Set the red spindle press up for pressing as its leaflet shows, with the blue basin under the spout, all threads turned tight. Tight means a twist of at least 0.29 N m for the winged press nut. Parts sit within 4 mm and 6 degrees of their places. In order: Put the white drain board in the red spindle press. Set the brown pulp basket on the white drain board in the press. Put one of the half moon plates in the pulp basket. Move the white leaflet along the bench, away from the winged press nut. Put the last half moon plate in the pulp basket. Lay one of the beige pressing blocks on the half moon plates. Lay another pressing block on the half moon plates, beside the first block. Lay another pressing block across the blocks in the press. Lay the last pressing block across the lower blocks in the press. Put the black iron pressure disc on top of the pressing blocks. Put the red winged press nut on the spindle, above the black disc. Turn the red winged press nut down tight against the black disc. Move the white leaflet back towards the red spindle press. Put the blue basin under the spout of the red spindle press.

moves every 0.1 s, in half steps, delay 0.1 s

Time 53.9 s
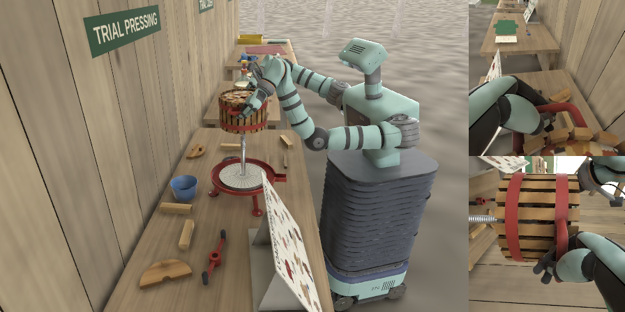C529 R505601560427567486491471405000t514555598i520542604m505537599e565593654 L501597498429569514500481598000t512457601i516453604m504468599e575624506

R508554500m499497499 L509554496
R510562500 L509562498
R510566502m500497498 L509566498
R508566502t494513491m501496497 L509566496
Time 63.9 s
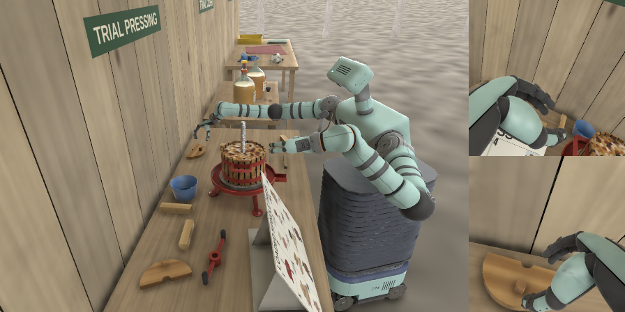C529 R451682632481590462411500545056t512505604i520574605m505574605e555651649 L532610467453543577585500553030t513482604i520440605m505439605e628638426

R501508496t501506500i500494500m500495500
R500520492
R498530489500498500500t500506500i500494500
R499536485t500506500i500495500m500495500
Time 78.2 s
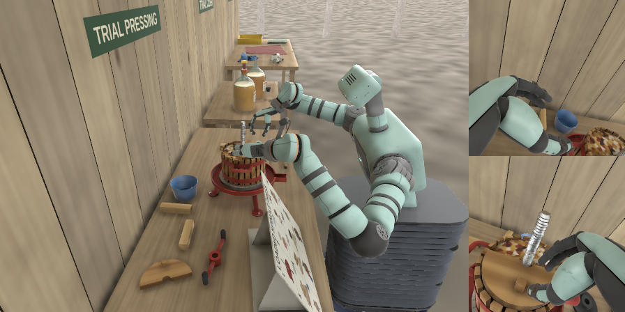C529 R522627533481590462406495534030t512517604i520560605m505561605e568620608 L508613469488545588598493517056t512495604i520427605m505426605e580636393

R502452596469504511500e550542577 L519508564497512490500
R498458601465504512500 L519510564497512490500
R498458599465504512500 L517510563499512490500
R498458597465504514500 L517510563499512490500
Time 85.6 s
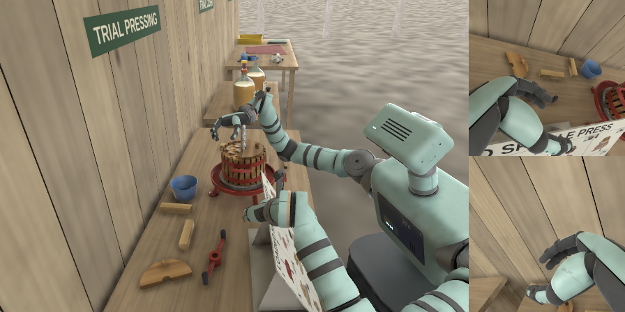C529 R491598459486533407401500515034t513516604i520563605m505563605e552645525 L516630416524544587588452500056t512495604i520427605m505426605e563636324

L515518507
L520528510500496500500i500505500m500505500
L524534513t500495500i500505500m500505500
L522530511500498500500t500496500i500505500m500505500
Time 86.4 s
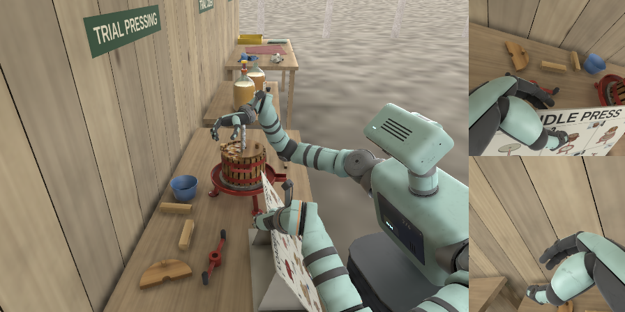C529 R491598459486533407401500515034t513516604i520563605m505563605e552645525 L522640421521544587587452503036t513486604i520437605m505437605e564642323

L504500501t500496500i500505500m500505500
Lt500496500i500505500m500505500
Lt500496500i500505500m500505500
Lt500496500i500506500m500505500
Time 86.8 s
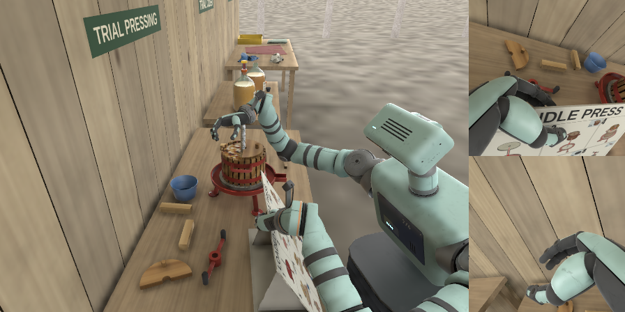C529 R491598459486533407401500515034t513516604i520563605m505563605e552645525 L522641421522545587587452503026t513481604i520443605m505443605e564642323

Lt500496500i500506500m500505500
Lt500495500i500506500m500505500
Lt500495500i500506500m500505500
Lt500495500i500506500m500505500
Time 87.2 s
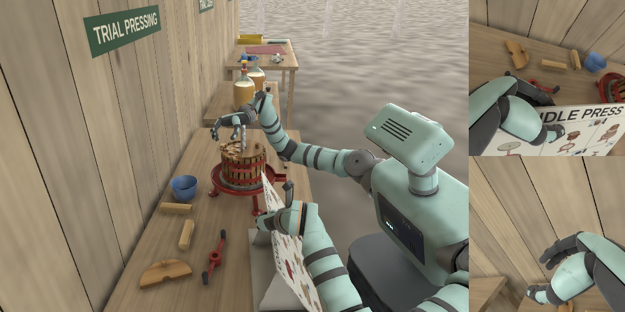C529 R491598459486533407401500515034t513516604i520563605m505563605e552645525 L522641421522545587587452503015t513477605i520450606m505449605e564642323

Lt500495500i500506500m500505500
Lt500495500i500505500m500505500
Lt500495500m500505500
Lt500495500
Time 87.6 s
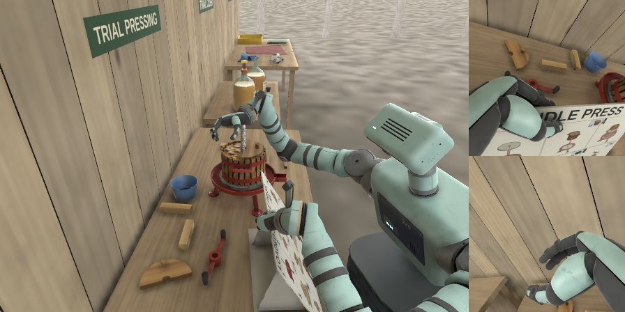C529 R491598459486533407401500515034t513516604i520563605m505563605e552645525 L522641421522545587587452503003t513471605i521456606m505454605e564642323

Lt500499500i499504499m500501500
Lt501487495i497509496m500505496
Lt503476488i495514494m499511493
Lt504468482i494518491m499515490
Lm498513492
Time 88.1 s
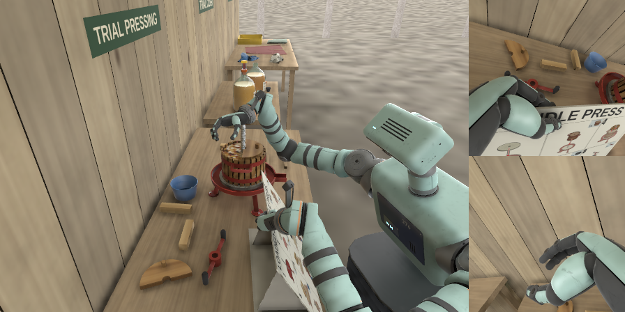C529 R491598459486533407401500515034t513516604i520563605m505563605e552645525 L522641421522545587587452503000t513468604i522458605m506458604e564642323

L504496499t504468482i491517491m497514492
L511494498503498505500
L521488498502498509500i493518491
L537480499503500515500
L549474500502500519500
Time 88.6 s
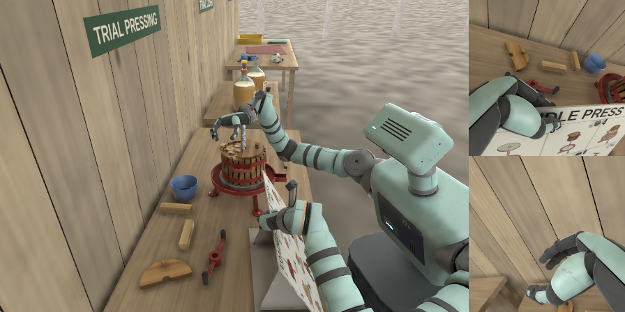C529 R490598459486533407401500515034t513516604i520563605m505563605e552645525 L524641421520546587589454504000t513468604i521458605m506458605e564641322

L555470501502500521500
L555466501501500523500e506496489
L543452499502500519500
L532442494502500511500
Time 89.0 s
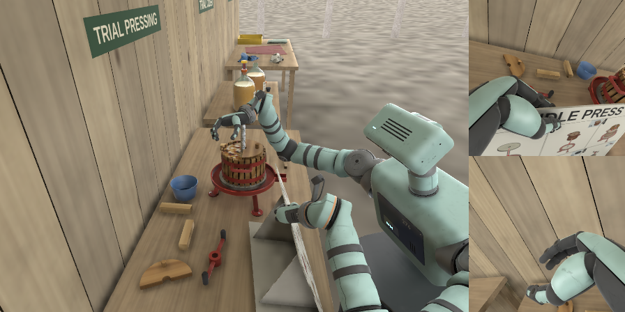C529 R491598459486533407401500515034t513516604i520563605m505563605e552645525 L535635421512548587595469504000t513468604i521459605m506458605e566639319

L526442481501502504500
L525452460500504502500
L532472435500508500500t507468482i494515492m498515490
L542488415500510500500e560520429
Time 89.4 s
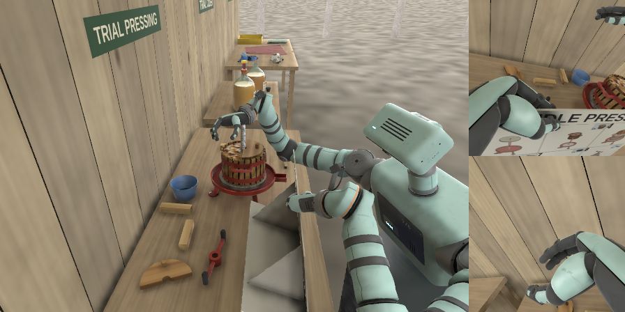C529 R490598459486533407401500515034t513516604i520563605m505563605e552645525 L540624417511549587597474503000t511468604i520460605m506457605e568631314

L546498405500510500500
L549502402500510500500
L548504404500510500500
L545508411500510500500e598532443
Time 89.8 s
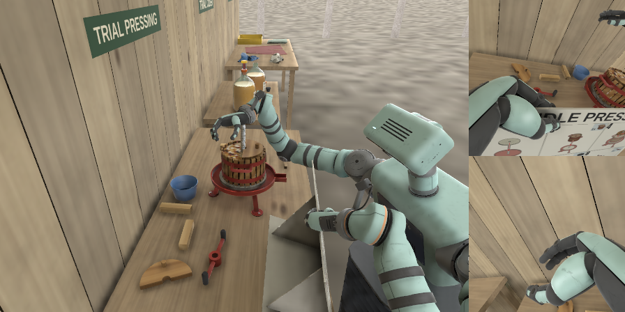C529 R490598459486533407401500515034t513516604i520563605m505563605e552645525 L550623397516548586597475496000t512468604i520459605m505458605e585635298

L537514430500508500500e579534461
L527522448500506500500
L514522472
L504516489
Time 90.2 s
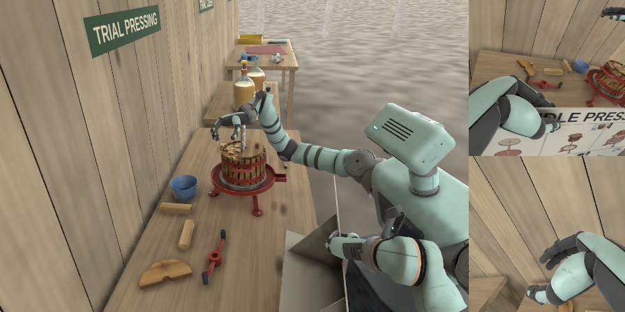C529 R491598459486533407401500515034t513516604i520563605m505563605e552645525 L558627382520548585596475491000t512468604i520459605m505458605e604640288

hold
L502500500
hold
hold
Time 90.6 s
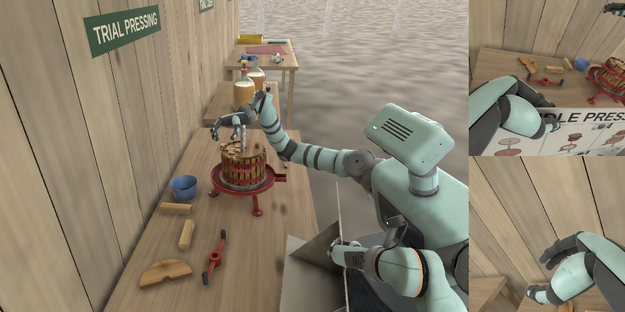C529 R491598459486533407401500515034t513516604i520563605m505563605e552645525 L558630380521548585596475490000t512468604i520459605m505457605e606642287

hold
hold
L502496500
hold
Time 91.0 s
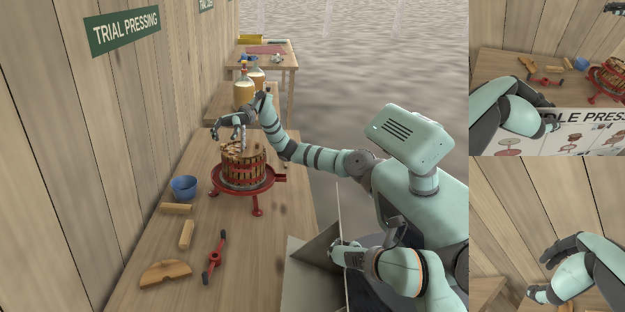C529 R491598459486533407401500515034t513516604i520563605m505563605e552645525 L558630380521548585596475490000t512468604i520459605m505457605e606642287

hold
L502500502t508468482m499516490
L500504502498502500500
L494508501
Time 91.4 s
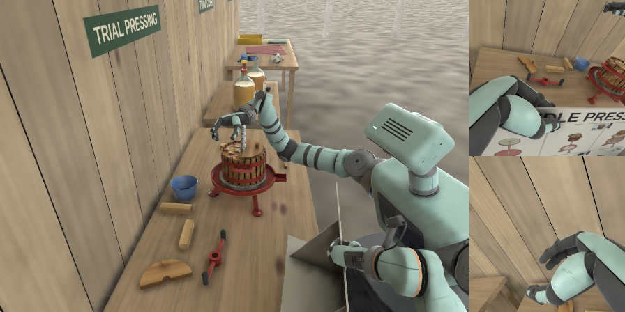C529 R491598459486533407401500515034t513516604i520563605m505563605e552645525 L558630381521548585596475490000t512468604i520459605m505457605e606643287

L489510502498500500500
L479508504
L471506504
L467506503
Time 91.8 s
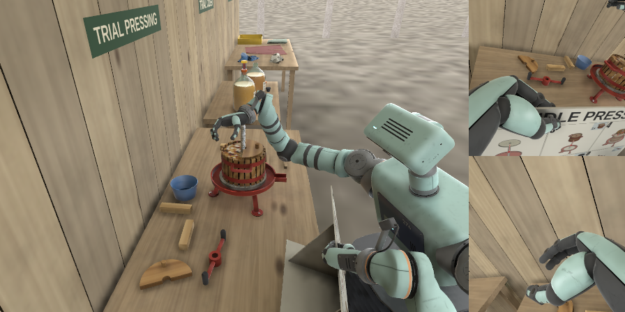C529 R491598459486533407401500515034t513516604i520563605m505563605e552645525 L555633381522549584596474490000t513468604i520459605m505458605e603644289

L465504503500500500500
L460506504499500496500e463516521
L454508505498500491500
L448514506499500485500
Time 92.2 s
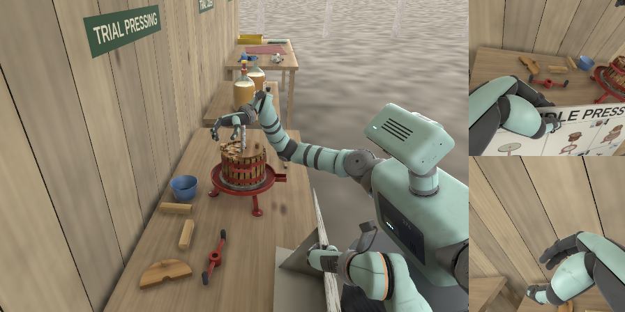C529 R491598459486533407401500515034t513516604i520563605m505563605e552645525 L546635382523549584596473490000t513468604i520458605m505458605e597646292

L446516505498500479500
L450516506499498477500
L458518506498498481500
L469514504497500485500
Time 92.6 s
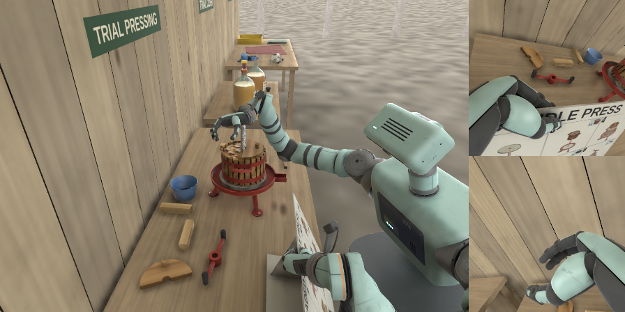C529 R490598459486533407401500515034t513516604i520563605m505563605e552645525 L534639383530547583591459490000t513468604i520458605m505459605e588646297

L481508502498500491500
L492502500499498496500
hold
hold
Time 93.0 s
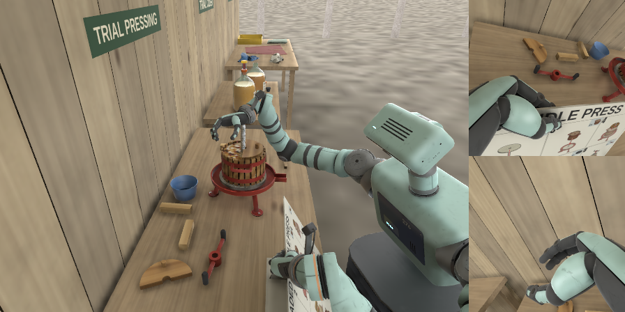C529 R491598459486533407401500515034t513516604i520563605m505563605e552645525 L529641384534545582587451491000t514468604i520459605m505459605e583645300

hold
Rt500497500i500503500m500503500 Lt504474488i495513494m499511493
R502496498t500492500i500508500m500508500 L502496498t501491497i499504498m500504498
R502494498t500489500i500511500m500510500 L502494498t500501500i500499500m500499500
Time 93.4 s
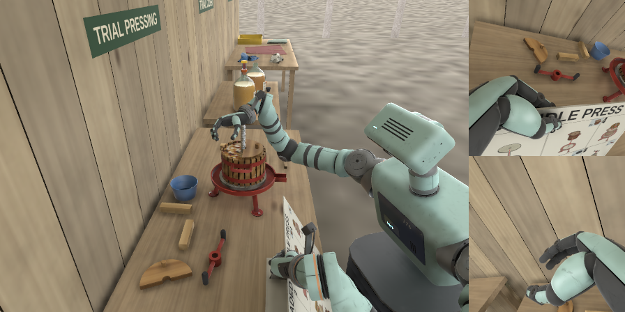C529 R491598459486533407401500515036t513515604i520564605m505564605e552645525 L529641384534545582587451491000t514468604i521459605m505459605e583645300

R502494498i500508500 L502492500t500501500m499499500
R504502489504502499500t500495500 L498488498t500501500i499498500m499498500
R505512476507506497500 L493482494t500502500i499498500m500498500
R503522456511510494500 L484466487t500505500i499493500m500493500
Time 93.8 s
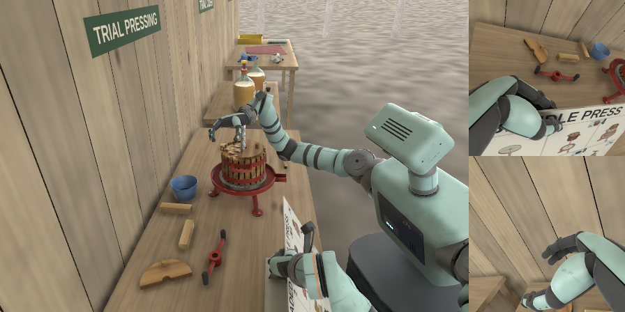C529 R491599457485535408401501516055t513505604i520573605m505573605e552644525 L528640384534545582587451491002t513471605i521456606m505456605e583644300

R502530439518512491500 L477450481502498502500t500510499i499486499m500486499
R502536429522514492500e472474470 L477440475503494507500t500514500i500483500m500483500
R501538425522514490500e464476458 L480436467502488511500t500510500i500486500
R502538421522514490500e461472451 L490438461503480515500
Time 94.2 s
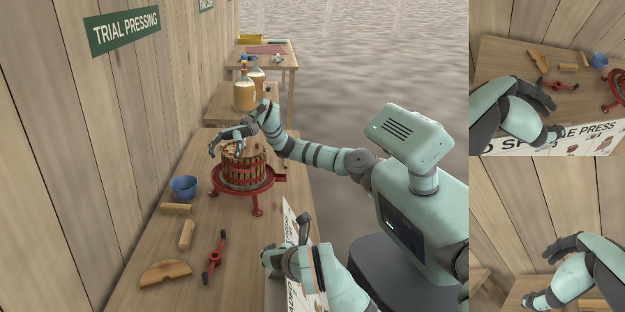C529 R490607444479549415403504526055t513505604i520573605m505573605e548639522 L523629379530545584589454493027t513481604i520442605m505442605e581639301

R504538421522516490500e459472442 L500444459504476519500i500498500
R504540423522516490500e457476432 L505448458506474522500
R502540423522516490500 L505448458506472522500m501500500
R499542426522516490500 L505448458506472522500e533496480
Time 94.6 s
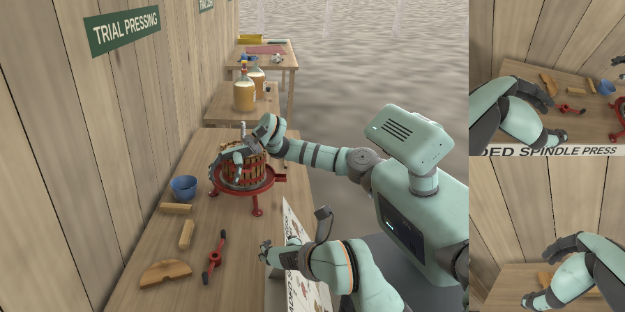C529 R490617427474564428408506538055t513505604i520573605m505573605e540633510 L521618370507545589594467509034t513485605i520438605m505437605e587635296

R498544432522514490500 L505448458506474522500
R493552445522514490500 L504450460506474522500
R486562458522516490500 L504450460504472521500
R480570469522516490500 L504450462504472521500
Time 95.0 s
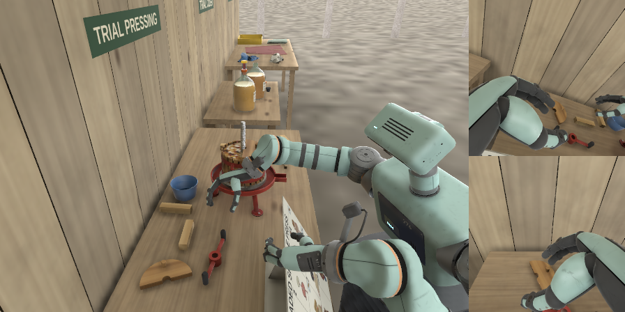C529 R488629414472577443413505549055t513505604i520573605m505573605e533628494 L521607361481541589594482528034t513485605i520438605m506437605e595633292

R476574479522516490500 L504450462506474522500
R475572483520514490500 L505452464506474522500
R479564485518512491500 L504456468504476519500
R486546489515510495500 L502466478503484515500
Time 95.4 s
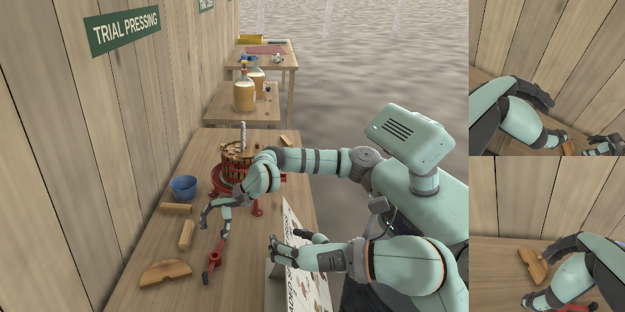C529 R482646409473588460420502560055t513505604i520573605m505573605e531630483 L521597352457533584589496546034t513485605i520438605m506437605e603629288

R491528494509508496500 L503478486502490509500
R498512500 L503488495501494504500
R502502502
hold
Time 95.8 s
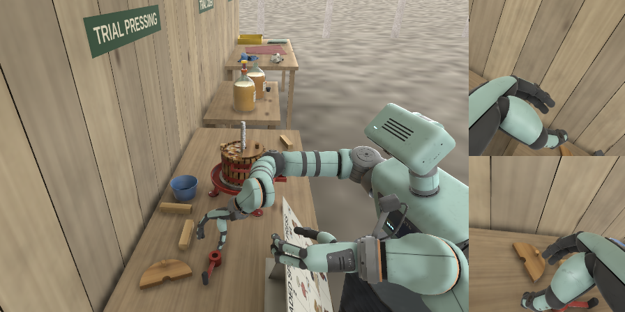C529 R480653408474591467423501563055t513505604i520573605m505573605e530631477 L521593348450529582585500552034t513485605i520438605m506437605e605628287

hold
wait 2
L501496504
R503496505
hold
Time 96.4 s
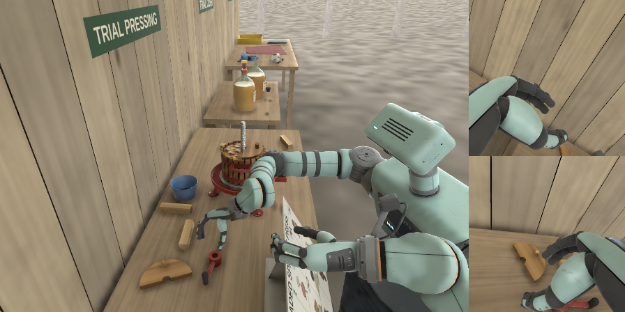C529 R480652408474591467423501563055t513505604i520573605m505573605e530632477 L520593349450529582585500552034t513485605i520438605m506437605e605628287

hold
hold
B502503496
B508512483
B517524466
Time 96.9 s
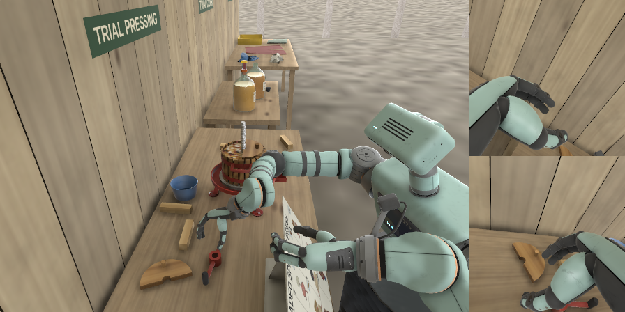C529 R480652408473590467423501564055t513505604i520573605m505573605e530632477 L520592349450529582585500552034t513485605i520438605m506437605e604628287

R497500493502500500500 B526533451
R495502491 B531540441
B533542438
B531540440
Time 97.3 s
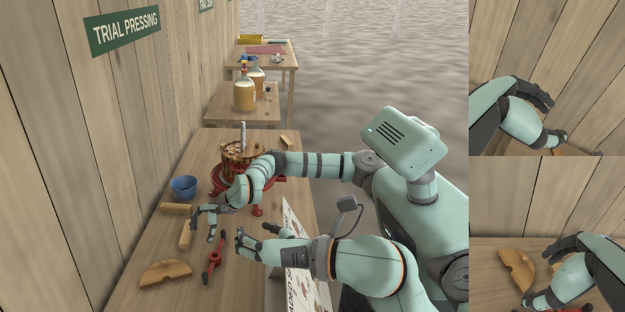C529 R472653417469591471432500574055t513505604i520573605m505573605e531632478 L503593352462529588592500540034t513485605i520438605m506437605e578629280

B526534449
B518525463
B510513481
hold
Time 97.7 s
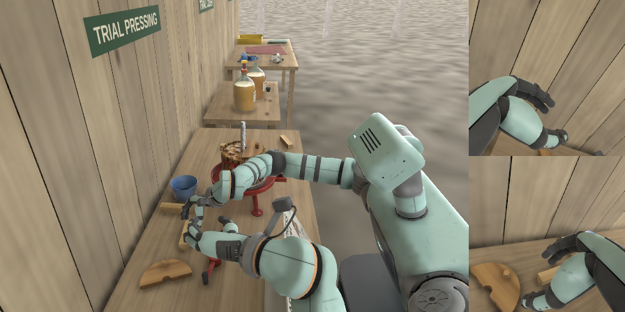C529 R464653427465591477444500583055t513505604i520573605m505573605e533632479 L485593359476529593597500525034t513485605i520438605m506437605e548628276

hold
hold
hold
hold
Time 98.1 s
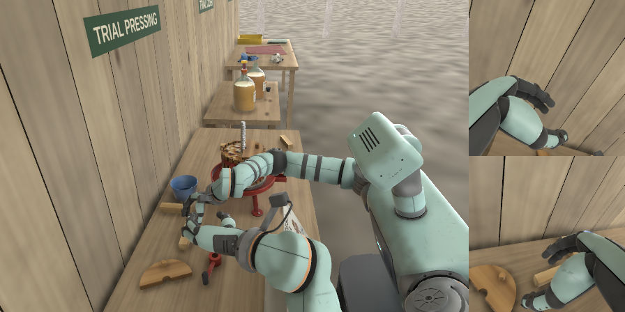C529 R464652429464590477445500584055t513505604i520573605m505573605e533631480 L485592361477529593597500524034t513485605i520438605m506437605e547628276

hold
L504496504
hold
hold
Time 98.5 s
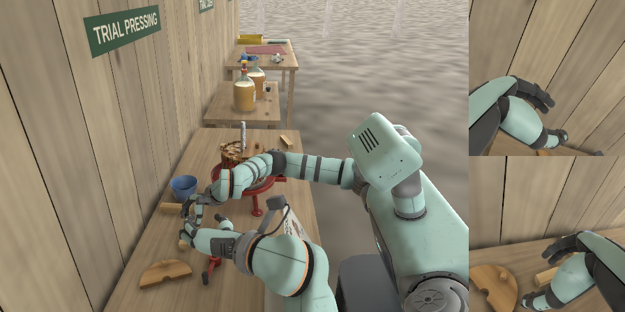C529 R464653428465591477445500584055t513505604i520573605m505573605e533632479 L484593360477529593597500524034t513485605i520438605m506437605e547628276

R500498502
R492508503
R483522506
R467540511
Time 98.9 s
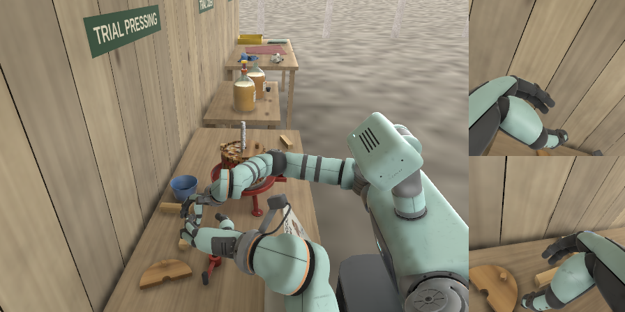C529 R463653429465591477445500584055t513505604i520573605m505573605e532632479 L485593360477529593597500524034t513485605i520438605m506437605e547628276

R451556515
R445566514
R445570512
R454568505
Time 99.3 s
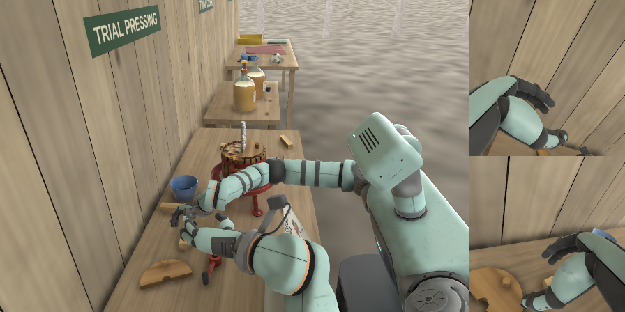C529 R453665431465591477445500584055t513505604i520573605m505573605e532639475 L484593360477529593597500524034t513485605i520438605m506437605e547628276

R466562500
R477548496
R489530495
R498512498
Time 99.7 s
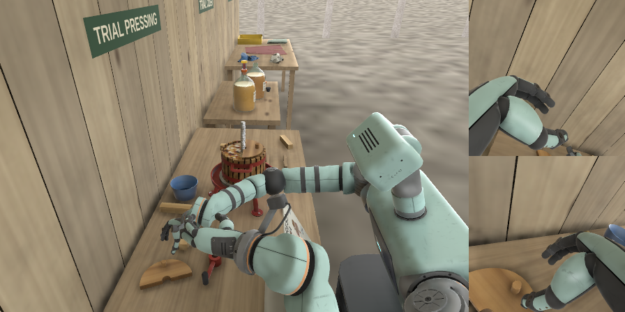C529 R444679431465591477445500584055t513505604i520573605m505573605e531645469 L484593360477529593597500524034t513485605i520438605m506437605e547628276

hold
hold
R500508500t500504500i500497500m500497500
R496520496t500506500i500495500m500495500
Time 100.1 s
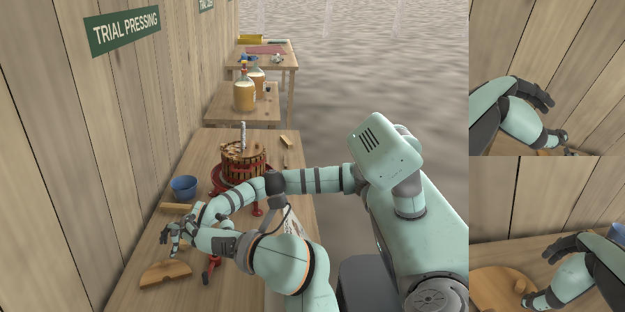C529 R443681430465591477445500584055t513505604i520573605m505573605e531646468 L485593360477529593597500524034t513485605i520438605m506437605e547628276

R491530493
R489536493t500505500i500495500m500495500
R491534493t500504500i500495500m500495500
R493528495t500504500i500495500m500495500
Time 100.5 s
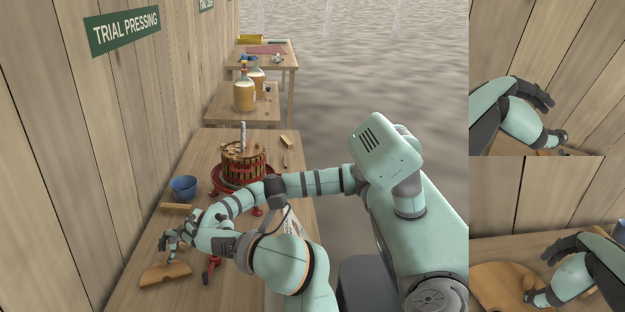C529 R441688429465591477445500584045t513510605i520568605m505568605e530648464 L484593360477529593597500524034t513485605i520438605m506437605e547628276

R496520498t500504500i500495500m500495500
R498512498t500504500i500495500m500495500
R500504500t500504500i500495500m500495500
Rt500504500i500495500m500495500
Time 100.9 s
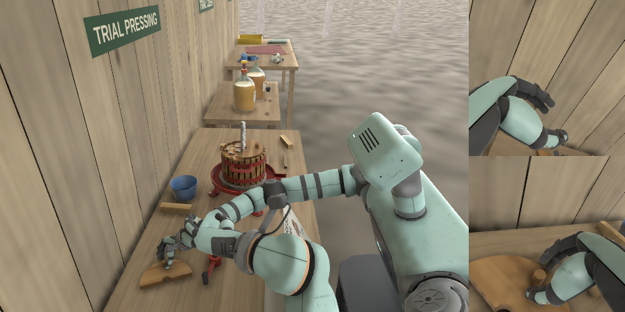C529 R439694428465591477445500584034t513515605i520562605m505562605e530650460 L484593360477529593597500524034t513485605i520438605m506437605e547628276

Rt500504500i500495500m500496500
Rt500504500i500495500m500496500
Rt500505500i500495500m500495500
Rt500505500i500495500
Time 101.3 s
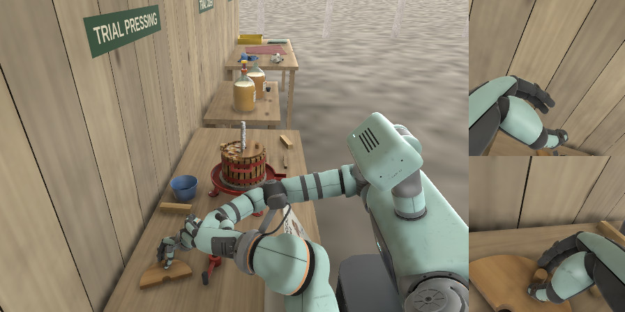C529 R439694428465591477445500584025t513519605i520556605m505557605e530650460 L485593360477529593597500524034t513485605i520438605m506437605e547628276

Rt500505500i500495500m500495500
Rt500505500i500495500m500495500
Rt500505500i500494500
Rt499505500i500494500m500495500
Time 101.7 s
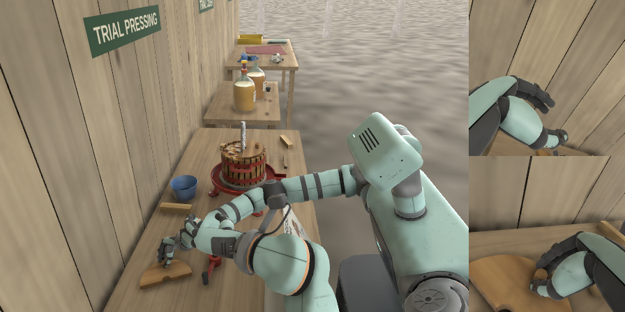C529 R439694428465591477445500584013t513525605i520550606m505551605e530650460 L484593360477529593597500524034t513485605i520438605m506437605e547628276

Rt499500500i500494500m501500500
Rt500506498i499497499m500498499
Rt501512496i499496497m500495497
hold
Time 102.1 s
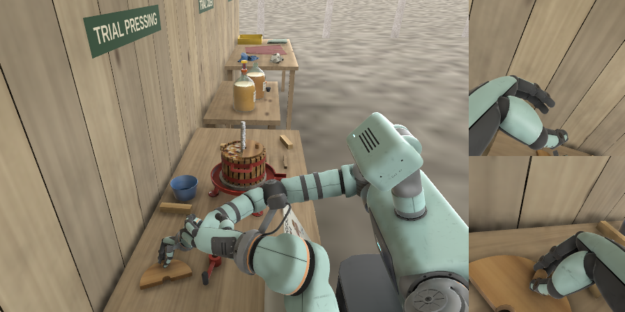C529 R439694428465591477445500584010t513525605i520546606m505550606e530650460 L485593360477529593597500524034t513485605i520438605m506437605e547628276

hold
Rt501510497
hold
hold
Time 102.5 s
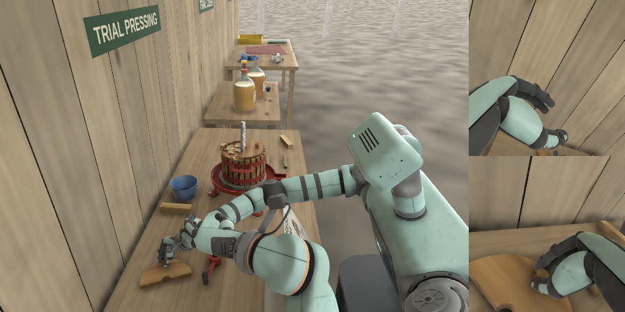C529 R439694428465591477445500584009t513527604i520547605m505550605e530650460 L484593360477529593597500524034t513485605i520438605m506437605e547628276

Rt501505499i499498500m500497499
Rt499500500i500500501m500499500
Rt500499500i500501500m500501500
Rt500498500i500502499m500502500
Rt500498500i500502499m500503500
Rt500498500i500503500m500503500
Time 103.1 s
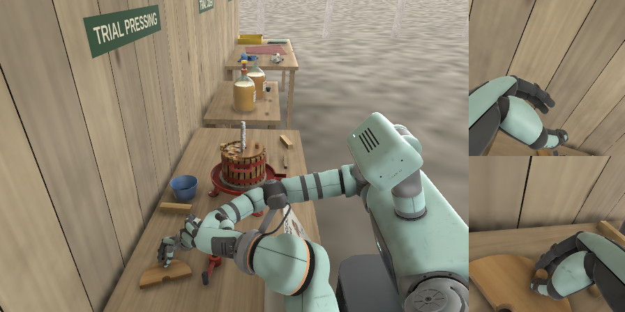C529 R439694428465591477445500584013t513525605i520549605m505551605e530650460 L484593360477529593597500524034t513485605i520438605m506437605e547628276

Rt500497500i500504500m500504500
Rt500498500i500506500
Rt500499500i500505500
hold
R506496501
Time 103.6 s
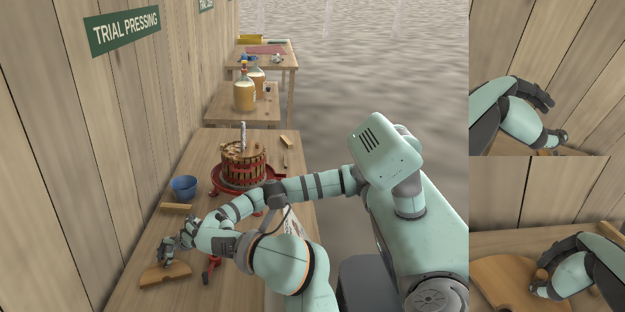C529 R439694428465591477445500584020t513522605i520555605m505556605e530650460 L484593360477529593597500524034t513485605i520438605m506437605e547628276

R508496503
R507496505
hold
hold
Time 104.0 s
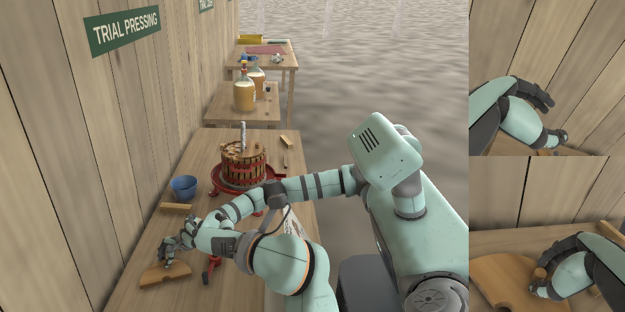C529 R439694428465591477445500584021t513522605i520556605m505556605e530651461 L484593360477529593597500524034t513485605i520438605m506437605e547628276

R504496502
hold
Rt500506500i500496500m500495500
hold
Rt500506500i500496500m500495500
Rt500501500i500496500m500495500
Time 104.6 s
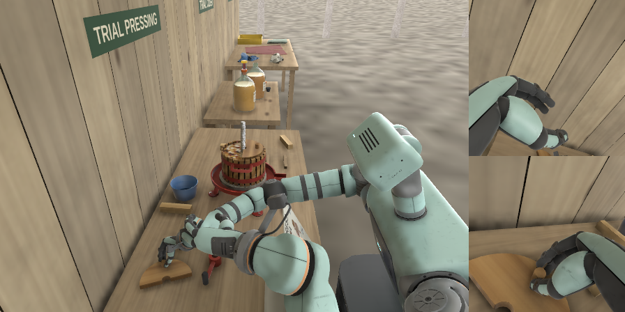C529 R439694428465591477445500584013t513526605i520553605m505552605e531651461 L484593360477529593597500524034t513485605i520438605m506437605e547628276

Ri500496501m500495500
Rt500502499i499500500m500499499
Rt501509497i499499499m500498498
Rt501515496i499497498m500496498
Rt501517494i499494497m499494497
